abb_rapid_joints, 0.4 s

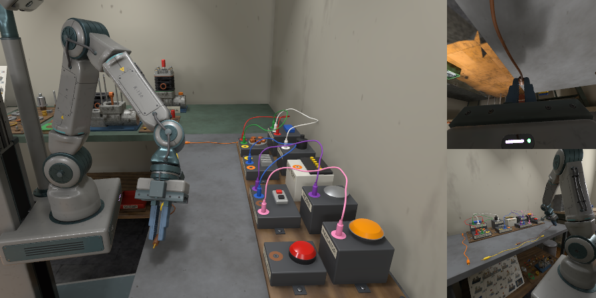R joints 6 13 -35 123 -43 41 -78, 328 -361 66, -19 -57 -80, 94 -33 1, 10. Torso joints 344. Camera 365 -942 495, 17 91 -37, 98 -19 0
MoveAbsJ [5.8,13.3,-34.9,122.7,-43.0,40.8,-77.5], vmax, fine, tool0;
g_MoveTo 10.0;
Set_torso [344.5];

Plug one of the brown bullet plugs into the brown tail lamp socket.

MoveAbsJ [21.4,20.1,-28.8,99.5,-6.5,59.8,-95.8], vmax, fine, tool0;
g_MoveTo 0.1;
